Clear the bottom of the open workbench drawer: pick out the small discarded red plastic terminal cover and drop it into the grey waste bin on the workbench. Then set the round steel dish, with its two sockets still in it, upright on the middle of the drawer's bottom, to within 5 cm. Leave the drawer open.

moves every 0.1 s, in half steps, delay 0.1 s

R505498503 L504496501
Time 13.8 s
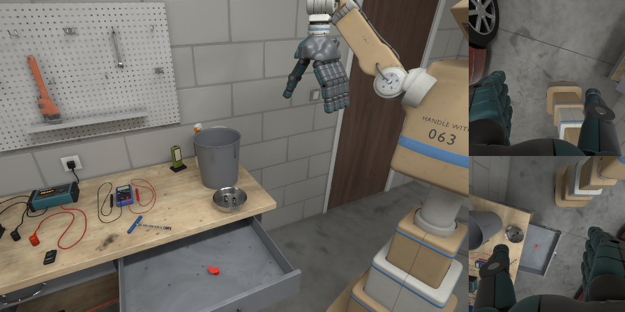C527 R561556455500600501563500423156t500404681i543593684m514593684r486593684l457593684e601491528 L592634282500600500437500577156t500597680i543407683m514407683r486407683l457407683e660595323

R500504500497504498500t500506500i500494500m500494500r500494500l500494500
R491512492493512496500t500511500i500489500m500489500r500489500l500489500
R481524482491522492500t500511500i500489500m500489500r500489500l500489500
R471534475488528489500t500510499i500489500m500489500r500489500l500489500 L503498499
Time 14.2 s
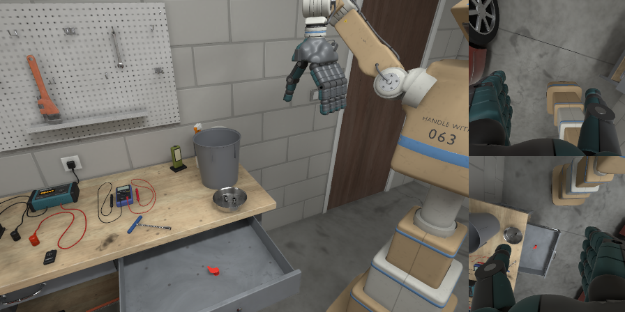C527 R557560452505600495553493416141t500414681i543582684m514582684r486582684l457582684e599490526 L592634282500600500437500577156t500597680i543407683m514407683r486407683l457407683e660594323

R467542470485530490500t500509499i500489500m500489500r500489500l500489500
R467544470483532489500t500509499i500490499m500490499r500490499l500490499
R469542472483532489500t500510499i500490499m500490499r500490499l500490499
R469542472482532490500t500510500i500489500m500489500r500489500l500489500
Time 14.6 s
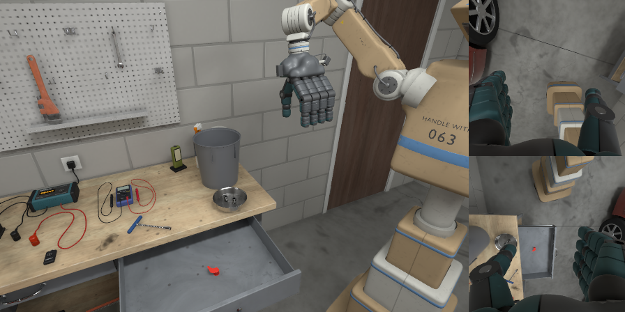C527 R550569445512598484534481408121t500424681i543570683m514570683r486570683l457570683e594491522 L592634282500600500437500577156t500597680i543407683m514407683r486407683l457407683e660595323

R469542472482532490500t500511500i500488500m500488500r500488500l500488500
R469542474482532490500t500511500i500488500m500488500r500488500l500488500
R471540475482532490500t500511500i500488500m500488500r500488500l500488500
R472540477482534490500t500511500i500488500m500488500r500488500l500488500
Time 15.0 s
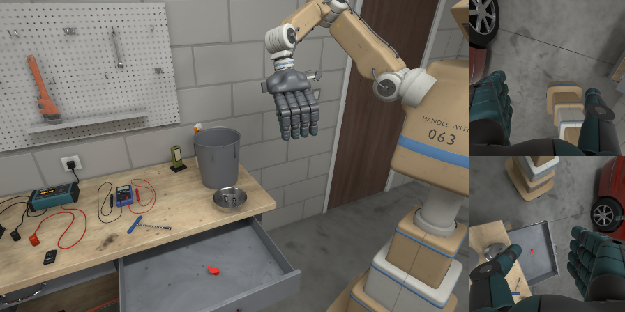C527 R542579438514594469508468406095t500435681i543556684m514556684r486556684l457556684e588492518 L592634282500600500437500577156t500597680i543407683m514407683r486407683l457407683e660595323

R471540478481534492500t500511500i500488500m500488500r500488500l500488500
R473540479483532493500t500511500i500488500m500488500r500488500l500488500
R476538482483532493500t500511500i500489500m500489500r500489500l500489500
R478538483483534493500t500511500i500495500m500495500r500495500l500495500
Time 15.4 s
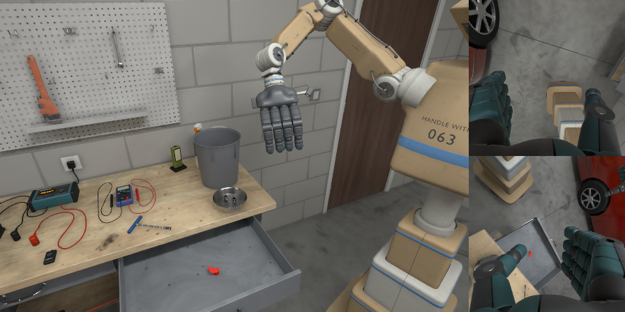C527 R534590432510588453480456413067t500448681i543540684m514540684r486540684l457540684e584495516 L592634282500600500437500577156t500597680i543407683m514407683r486407683l457407683e660595323

R478536485481534492500t500512500i500496500m500496500r500496500l500496500
R482534488481534492500t500503500
R482532490483534493500t500511498i500493499m500493499r500493499l500493499
R486530493484534494500t500504500i500499500m500499500r500499500l500499500
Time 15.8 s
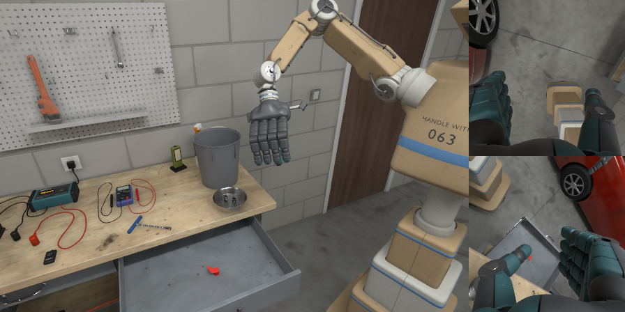C527 R528599429502581441456448427053t500456680i543536683m514536683r486536683l457536683e580499515 L592634282500600500437500577156t500597680i543407683m514407683r486407683l457407683e660595323

R488528497484534494500t500508499i500498500m500498500r500498500l500498500
R491526499484534494500t500502500i500502500m500502500r500502500l500502500
R493522503484534494500
R494518506484534494500
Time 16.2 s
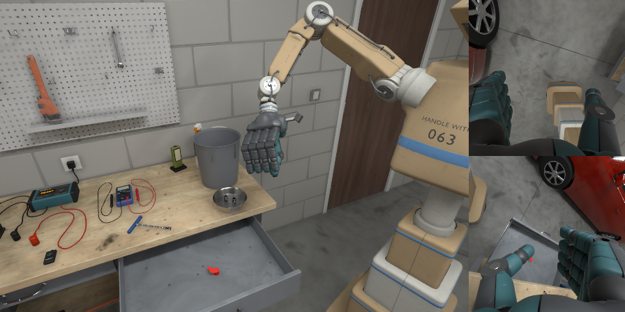C527 R524606427490574433437443447052t500460680i543537683m514537683r486537683l457537683e578503517 L592634282500600500437500577156t500597680i543407683m514407683r486407683l457407683e660595323

R496516509487536494500
R498512513487536494500
R499508516487536494500
R501506520488534492500
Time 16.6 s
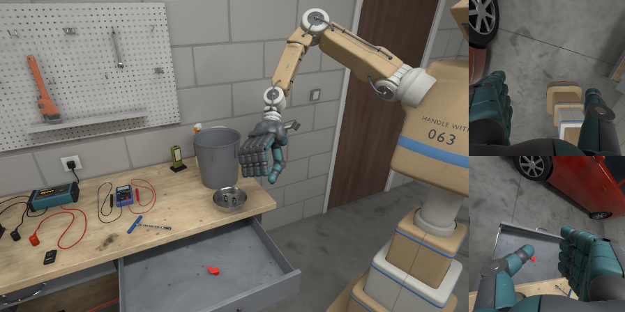C527 R522610428476569431424443469052t500460680i543537683m514537683r486537683l457537683e577509523 L592634282500600500437500577156t500597680i543407683m514407683r486407683l457407683e660595323

R501502520490532493500
R502498518492528494500
R502496518493526496500
R501496520494528494500e509546540
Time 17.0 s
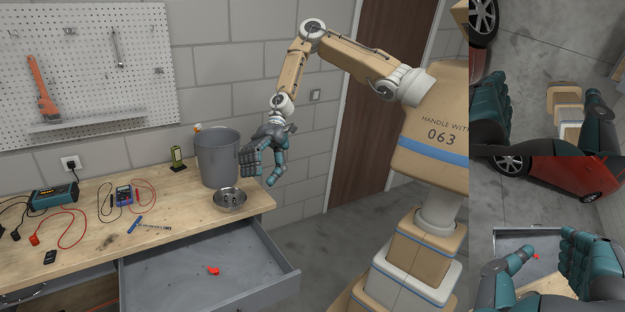C527 R520613431464566434417446491052t500460680i543537683m514537683r486537683l457537683e579517530 L592634282500600500437500577156t500597680i543407683m514407683r486407683l457407683e660595323

R502498523492532490500e510558546
R499500526491536489500
R495498525492536490500e513580542
R490498522493534488500e510598538
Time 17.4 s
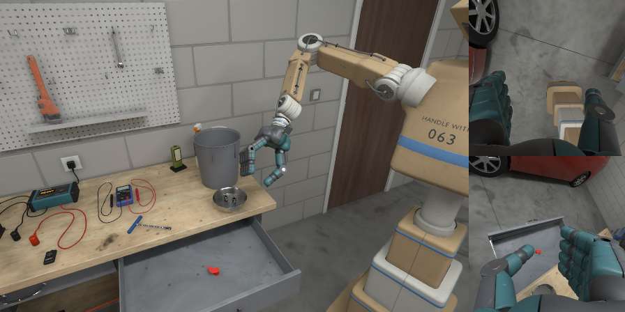C527 R517614435452566442414453519052t500460680i543537683m514537683r486537683l457537683e581532541 L592634282500600500437500577156t500597680i543407683m514407683r486407683l457407683e660594323

R492502516494530484500e508610527
R489504512496528485500e503618514
R486504510497528486500
R484506506497528483500
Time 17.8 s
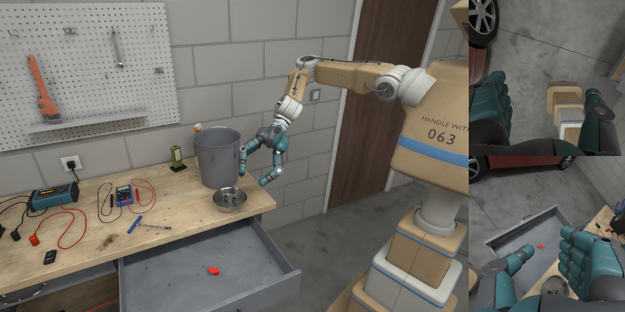C527 R513616437448569450415463536052t500460680i543537683m514537683r486537683l457537683e582553544 L592634282500600500437500577156t500597680i543407683m514407683r486407683l457407683e660595323

R482506502497528483500
R477508499497528483500
R474508499500528483500
R473508497501528481500
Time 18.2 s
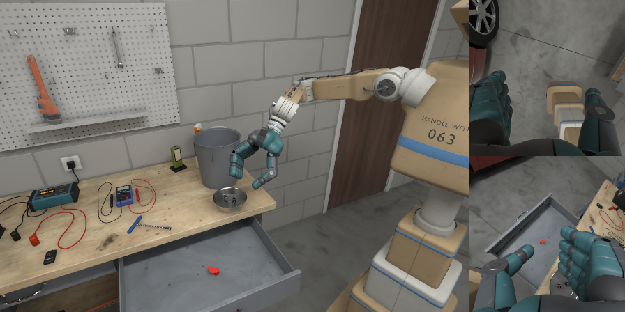C527 R507619437449576459420475555052t500460680i543537683m514537683r486537683l457537683e579575538 L592634282500600500437500577156t500597680i543407683m514407683r486407683l457407683e660595323

R471508493499528480500
R470510492500530478500
R468510490503530478500
R467510488503530478500
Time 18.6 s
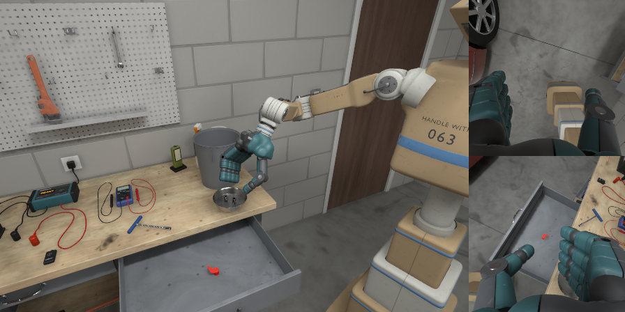C527 R500622435455584470431488571052t500460680i543537683m514537683r486537683l457537683e573591522 L592634282500600500437500577156t500597680i543407683m514407683r486407683l457407683e660595323

R468510486503530478500
R470508487503530478500
R470508487505530479500
R468508486505530479500
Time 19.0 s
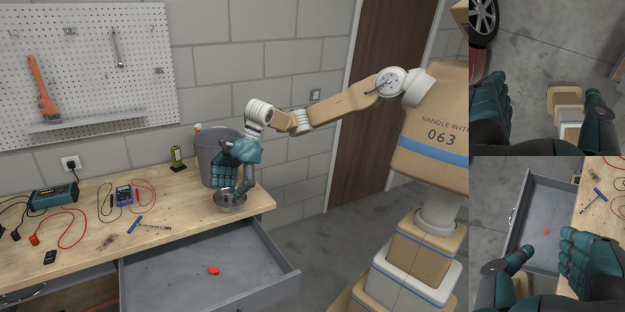C527 R492625432465592481447498585052t500460680i543537683m514537683r486537683l457537683e566597502 L592634282500600499437500577156t500597680i543407683m514407683r486407683l457407683e660595323

R471508483505530479500
R471508483505530479500
R472506484506530480500
R475506483506530480500
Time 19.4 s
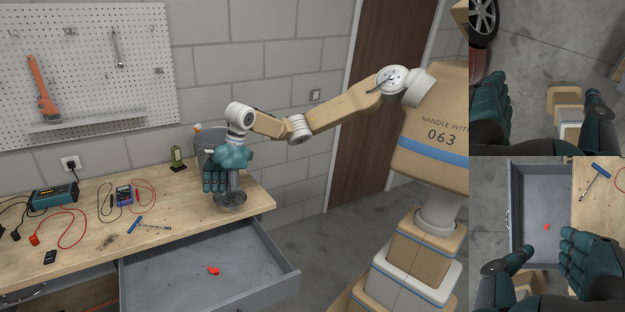C527 R485627429478597490467502595052t500460680i543537683m514537683r486537683l457537683e560595483 L592634282500600499437500577156t500597680i543407683m514407683r486407683l457407683e660595323

R480506484505528482500
R480504487506526484500
R481504489505524486500
R486502488503522488500
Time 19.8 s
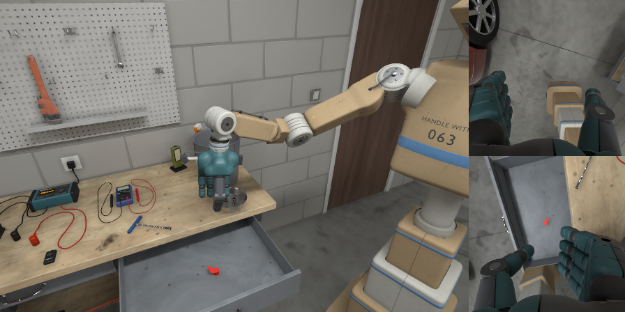C527 R480630425492600497487502599052t500460680i543537683m514537683r486537683l457537683e555587468 L592634282500600500437500577156t500597680i543407683m514407683r486407683l457407683e660595323

R490502491505520489500
R496500492504516491500
R501498496502512494500
R504496501501508498500
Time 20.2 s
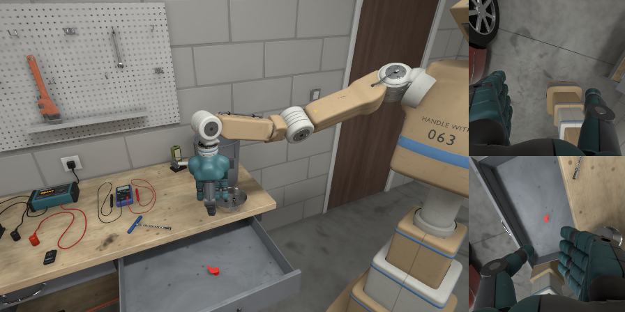C527 R478631423500600500500500600052t500460680i543537683m514537683r486537683l457537683e553578459 L592634282500600500437500577156t500597680i543407683m514407683r486407683l457407683e660595323

hold
hold
hold
R506498499 L504500501
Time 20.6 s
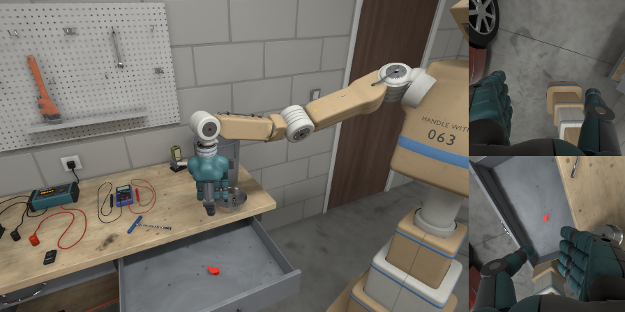C527 R478631424500600500501500600052t500460680i543537683m514537683r486537683l457537683e553578459 L592634282500600500437500577156t500597680i543407683m514407683r486407683l457407683e660595323

R506506499e497494479 L504508501e490498500
R507516500e498506482 L503518502e488510499
R508526503e497516483 L503528502e488520499
R506532502e497522483 L503534499e489526498
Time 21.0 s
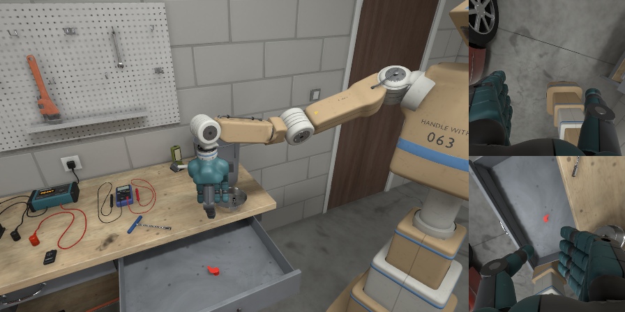C527 R477636423500600500501500600052t500460680i543537683m514537683r486537683l457537683e553582459 L592639282500600500437500577156t500597680i543407683m514407683r486407683l457407683e660599323

R506540502e497528483 L504542501e491532499
R507548500e498532482 L504548501e493534500
R507542500e498528482 L504544501e491532499
R506536502e497526483 L504538501e491530499
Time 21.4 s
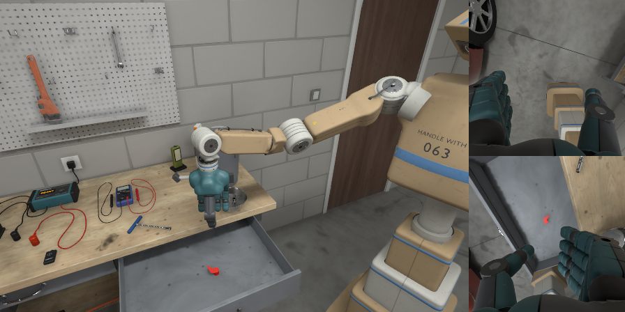C527 R477647423500600500501500600052t500460680i543537683m514537683r486537683l457537683e553592459 L592650282500600500437500577156t500597680i543407683m514407683r486407683l457407683e660609323

R506534502e497526483 L504536501e489530498
R506536502e497528483 L504538501e489530498
R506538502e497528483 L504540501e489532498
R506536502500500500500e497528483 L503536499e489530498
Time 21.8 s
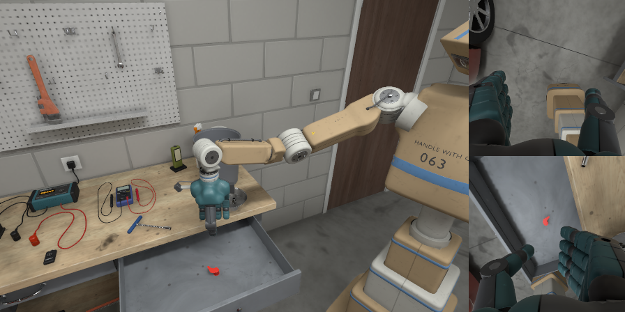C527 R477655423500600500501500600052t500460680i543537683m514537683r486537683l457537683e552601459 L593658282500600500437500577156t500597680i543407683m514407683r486407683l457407683e660618323

R506536502e497530483 L503538499e489532498
R506534502e496530485 L503536502e489532498
R506538502e496530485 L503538502e491534499
R506536502e496530485 L504536501e489532498
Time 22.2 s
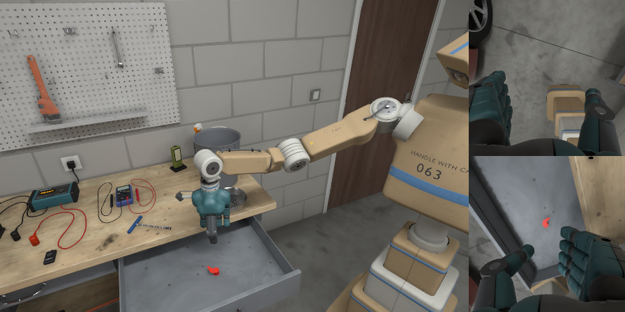C527 R478664423500600500501500600052t500460680i543537683m514537683r486537683l457537683e552611459 L592667282500600500437500577156t500597680i543407683m514407683r486407683l457407683e660628323

R506534502e496530485 L504538501e491532496
R504534501e496530485 L504540501e489532498
R506534502e496530485 L504542501501500498500e489532498
R506536502e496532485 L504546501e489534498
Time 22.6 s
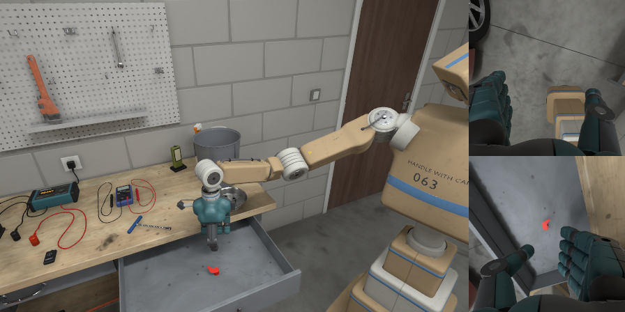C527 R478673423500600500501500600052t500460680i543537683m514537683r486537683l457537683e552621460 L593676282500600500437500577156t500597680i543407683m514407683r486407683l457407683e660637323

R506536502e496534485 L503546502e489534498
R506534499e496532485 L503546502503500499500e491534499
R506532499e496532485 L503546502e489534498
R504534501e495532487 L504546501501500498500e489536498
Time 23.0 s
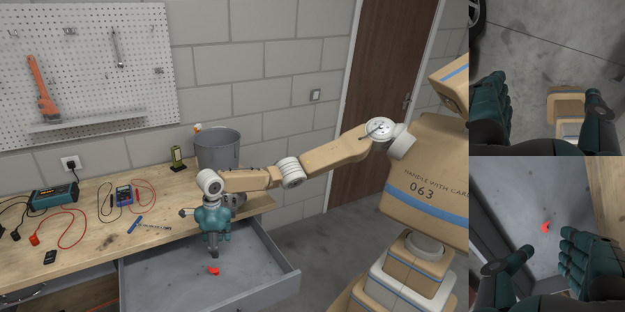C527 R478681423500600500501500600052t500460680i543537683m514537683r486537683l457537683e551630460 L593687282501600501437500577156t500597680i543407683m514407683r486407683l457407683e660647322

R504536501e495534487 L506548502501500498500e488538499
R504536501e495536487 L505550503501500498500e489538498
R504534501e493536488 L503550502501500498500e489538498
R506528502e493536488 L504544501e488536497
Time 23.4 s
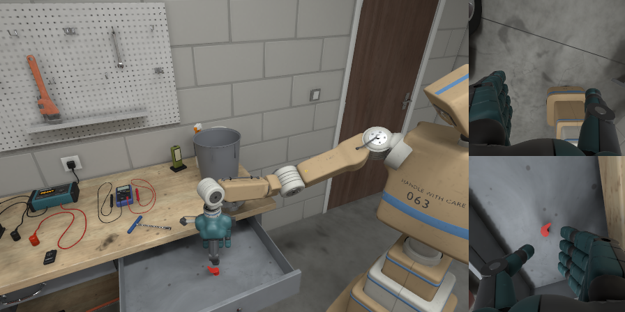C527 R478691423500600500501500600052t500460680i543537683m514537683r486537683l457537683e550640461 L593700283503600502437500578156t500597680i543407683m514407683r486407683l457407683e659657322

R504518501e493528488 L504532501501500498500e489530495
R504508501e495514487 L504518501e491516496
hold
hold
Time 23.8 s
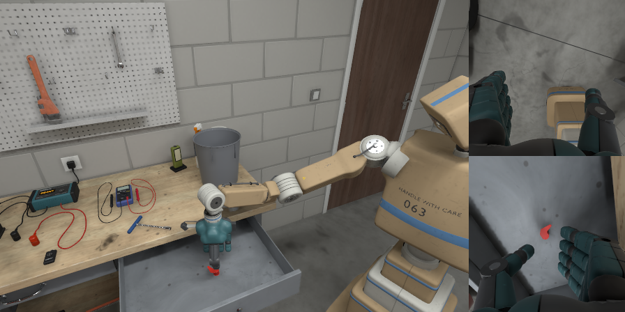C527 R478693423500600500501500600052t500460680i543537683m514537683r486537683l457537683e550646462 L593704283504600503437500577156t500597680i543407683m514407683r486407683l457407683e659663322

hold
L503502502
hold
R503500499
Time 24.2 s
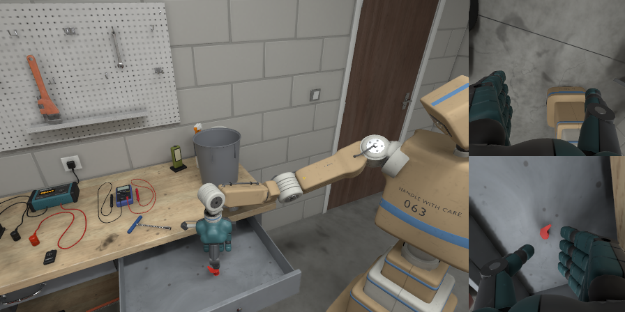C527 R478693423500600500501500600052t500460680i543537683m514537683r486537683l457537683e550646461 L593704283504600503437500577156t500597680i543407683m514407683r486407683l457407683e659663322

R501514498
R498530496
R501544496
R502548497t500502500i500498500m500498500r500498500l500498500
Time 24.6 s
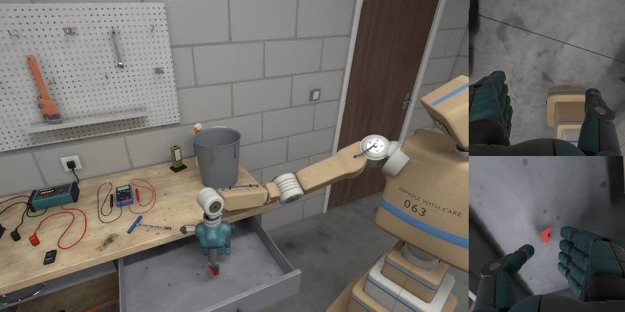C527 R477701422501600500501500600052t500460680i543537683m514537683r486537683l457537683e550647459 L593704283504600502437500577156t500597680i543407683m514407683r486407683l457407683e659663322

R504542501i500499500m500499500r500499500l500499500
R504528501t500511497i500495499m500495499r500495499l500495499
R504512501t500504500i500496500m500496500r500496500l500496500
Rt500509498i500496499m500496499r500496499l500496499
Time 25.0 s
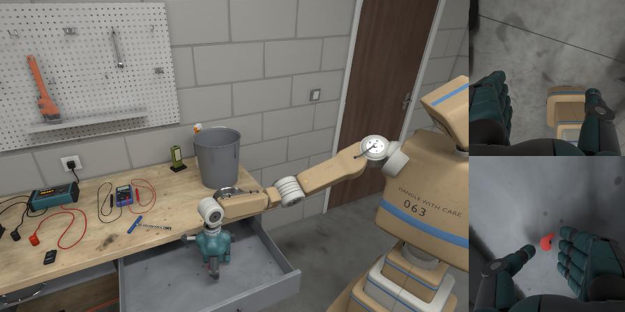C527 R476707422501600500501500600043t500465679i543534683m514534683r486534683l457534683e551649459 L593704283504600503437500577156t500597680i543407683m514407683r486407683l457407683e659663322

R504496501t500499502i500499501m500499501r500499501l500499501
Rt500505499i500498500m500498500r500498500l500498500
Rt500499502i500499501m500499501r500499501l500499501
R504498501t500501500
R504502501t500503500i500499500m500499500r500499500l500499500
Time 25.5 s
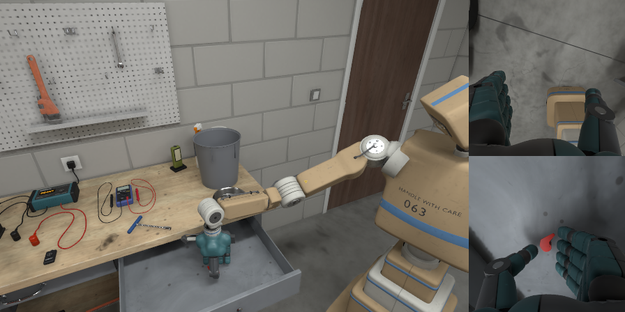C527 R476708422500600500501500600039t500467680i543532684m514532684r486532684l457532684e551649459 L593704283504600503437500577156t500597680i543407683m514407683r486407683l457407683e659663322

R506502502t500499501
R506502502
R506502502
R504502501t500499500
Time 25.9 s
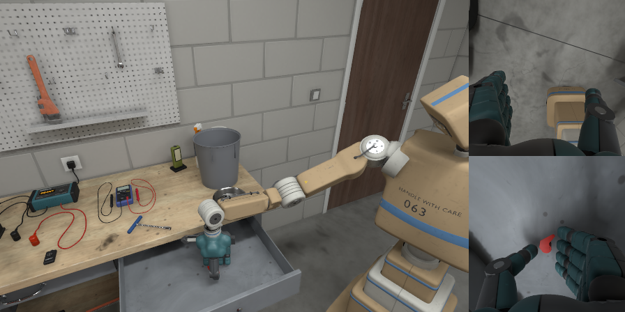C527 R476709422500600500501500600039t500467681i543531683m514531683r486531683l457531683e552650459 L593704283504600503437500577156t500597680i543407683m514407683r486407683l457407683e659663322

R504502501
R506502499
R506502502
R506502502t500503500i500497500m500497500r500497500l500497500
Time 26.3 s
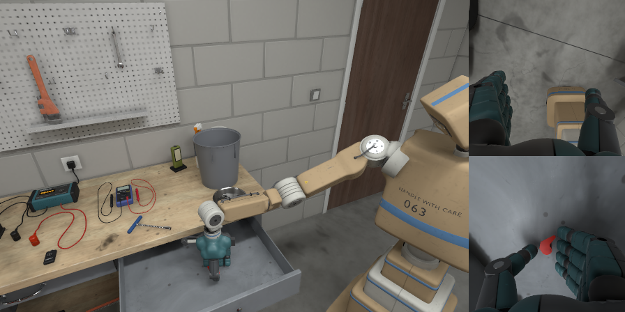C527 R476711422500600500501500600039t500467680i543531683m514531683r486531683l457531683e552650458 L593704283504600503437500577156t500597680i543407683m514407683r486407683l457407683e659663322

R503500502t500505500i500495500m500495500r500495500l500495500
R502498501t500505500
R506494502t500505500i500495500m500495500r500495500l500495500
Rt500505500i500495500m500495500r500495500l500495500
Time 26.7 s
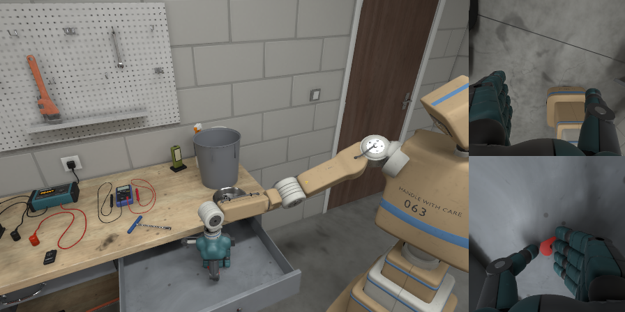C527 R476711422500600500501500600030t500471680i543526683m514526683r486526683l457526683e552650458 L593704283504600503437500577156t500597680i543407683m514407683r486407683l457407683e659663322

Rt500505500i500495500m500495500r500495500l500495500
Rt500505500i500495500m500495500r500495500l500495500
Rt500505500i500495500m500495500r500495500l500495500
Rt500499500i500501500m500495500r500495500l500495500
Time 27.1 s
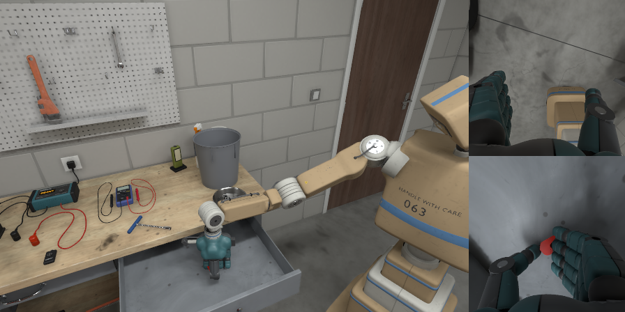C527 R476711422500600500501500600019t500475681i543520683m514520683r486520683l457520683e552650458 L593704283504600503437500577156t500597680i543407683m514407683r486407683l457407683e659663322

Rt500499500m500495500r500495500l500495500
Rm500501500r500495500l500495500
Rm500501500r500495500l500495500
Rr500495500l500495500
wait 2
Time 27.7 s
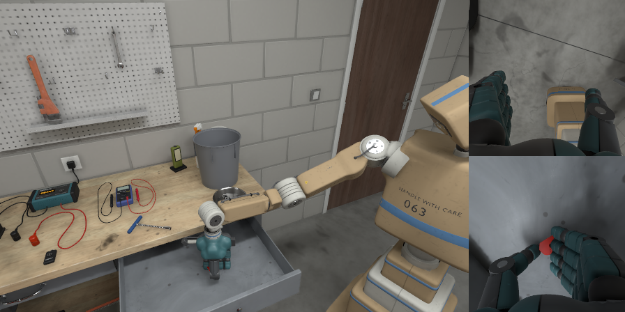C527 R476711422500600500501500600019t500473681i543518684m514518684r486518684l457518684e552650458 L593704283504600503437500577156t500597680i543407683m514407683r486407683l457407683e659663322

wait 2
R506494502r500498500l500498500
R506484502t500504498i500498499m500498499r500498499l500498499
R504474501t500508498i500497499m500497499r500497499l500497499
R504462501t500510497i500496499m500496499r500496499l500496499
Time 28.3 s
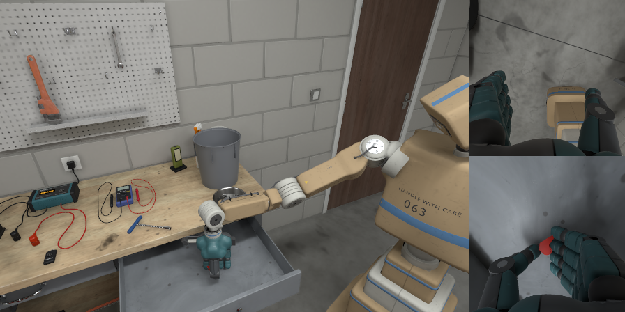C527 R477708422500600500501500600017t500475680i543518683m514518683r486518683l457518683e552650459 L593704283504600503437500577156t500597680i543407683m514407683r486407683l457407683e659663322

R504460501i500496499m500496499
R504474501i500496499m500496499r500496499l500496499
Ri500496499m500496499
Rt500504499r500497499l500497499
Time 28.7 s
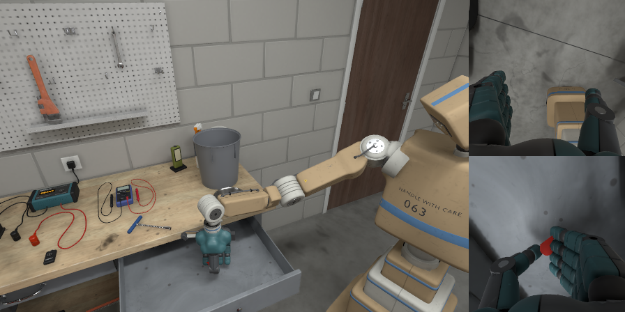C527 R477704422500600500501500600013t500477679i543517683m514517683r486517683l457517683e551648459 L593704283504600503437500577156t500597680i543407683m514407683r486407683l457407683e659663322

Ri500497499m500497499r500498499l500498499
hold
hold
R506492502t500504499
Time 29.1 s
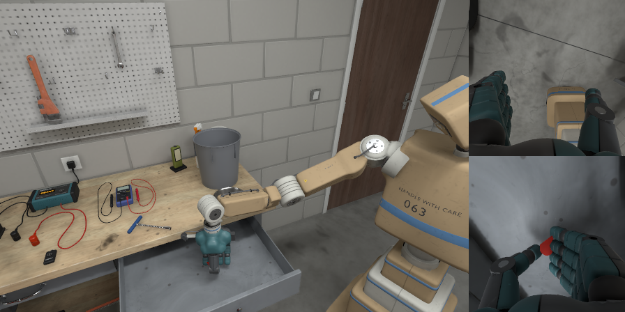C527 R477704422500600500501500600014t500477680i543517683m514517683r486517683l457517683e551648459 L593704283504600503437500577156t500597680i543407683m514407683r486407683l457407683e659663322

R509490501
hold
hold
hold
R500470517501488503500
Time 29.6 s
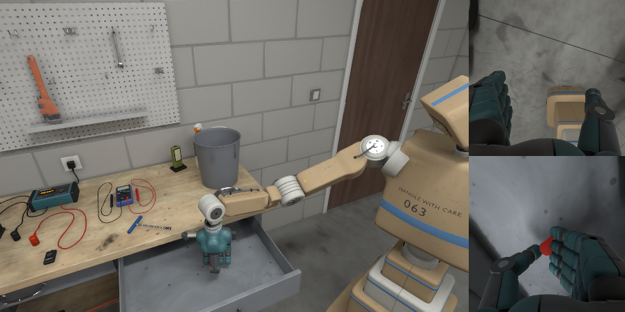C527 R477703422500600500501500600014t500477680i543517683m514517683r486517683l457517683e551649460 L593704283504600503437500577156t500597680i543407683m514407683r486407683l457407683e659663322

R498446532502474508500
R496432541500468510500
R497430544502466508500t500505498r500497499l500497499
R498426547503464509500t500506498i500496499m500496499
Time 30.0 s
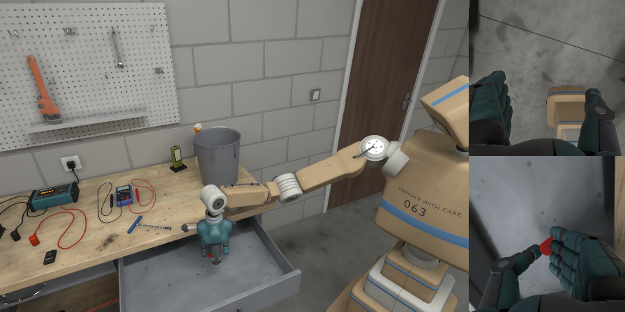C527 R476693429494600500482499598014t500477680i543517683m514517683r486517683l457517683e550648469 L593704283504600503437500577156t500597680i543407683m514407683r486407683l457407683e659663322

R499426545503464509500
R499428548505464511500
R498428549505464511500
R498428549504466508500
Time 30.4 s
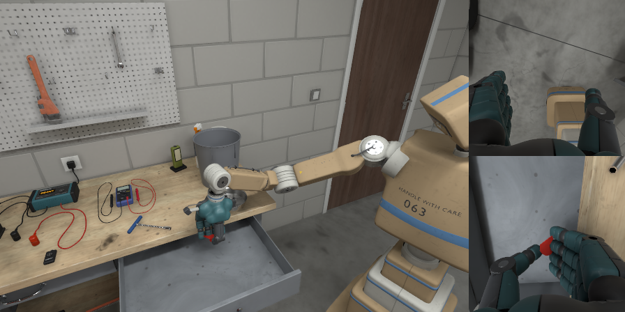C527 R475678439486599501456493589013t500477679i543516683m514516683r486516683l457516683e549644480 L593704283504600503437500577156t500597680i543407683m514407683r486407683l457407683e659663322

R500428550504466508500
R501430552506464509500t500505499m500496499r500497499l500497499
R502430550506464509500
R502428550506466509500
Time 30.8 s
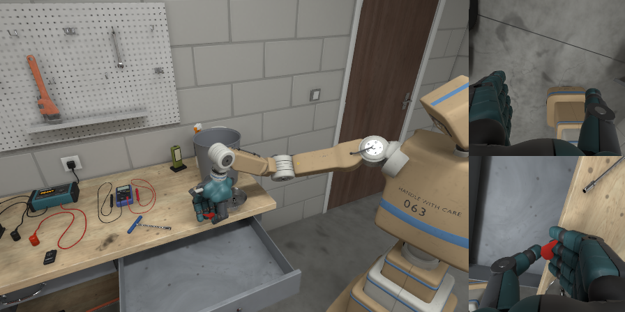C527 R474661451478598500432485571010t500479679i543515683m514515683r486515683l457515683e549636492 L593704283504600503437500577156t500597680i543407683m514407683r486407683l457407683e659663322

R504426551507466507500
R507426551509466508500
R510426550509466508500
R510426550510464507500
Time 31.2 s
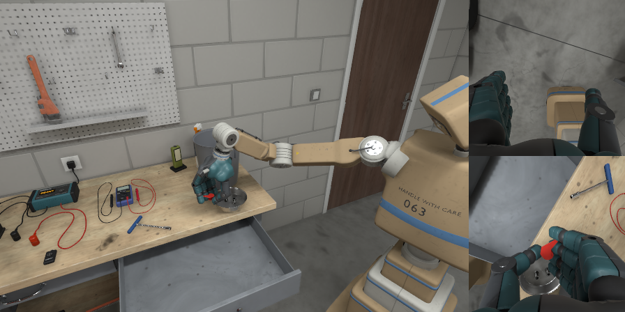C527 R475646462472596500417476550010t500479679i543514683m514514683r486514683l457514683e551626503 L593704283504600503437500577156t500597680i543407683m514407683r486407683l457407683e659663322

R509424552511464505500
R511426551513466506500
R513426552513466506500
R514428555513466506500
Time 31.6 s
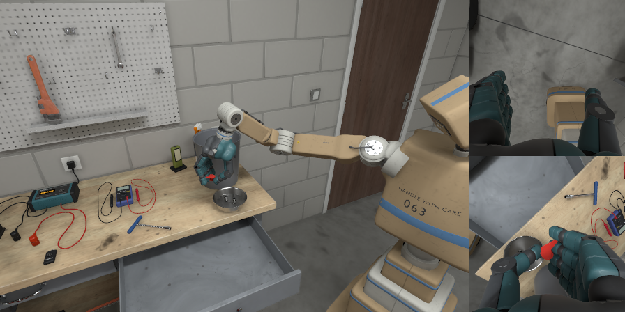C527 R476632471468595501409469527010t500479679i543514683m514514683r486514683l457514683e554615511 L593704283504600503437500577156t500597680i543407683m514407683r486407683l457407683e659663322

R514430555514466505500
R514432558514466505500
R514434558514468505500
R515440561515468503500
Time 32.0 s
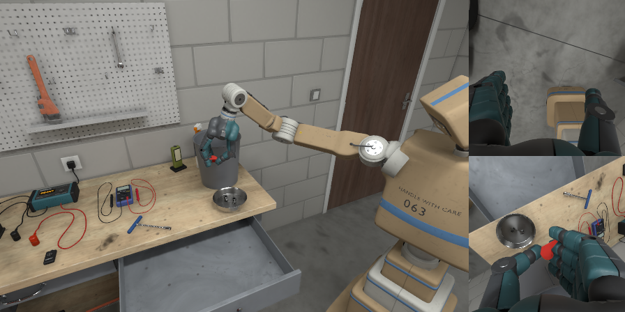C527 R478617483465594501406465499010t500479679i543514683m514514683r486514683l457514683e558604518 L593704283504600503437500577156t500597680i543407683m514407683r486407683l457407683e659663322

R513446559515468503500
R512454561514470500500
R511462566514472500500
R509470566514472500500
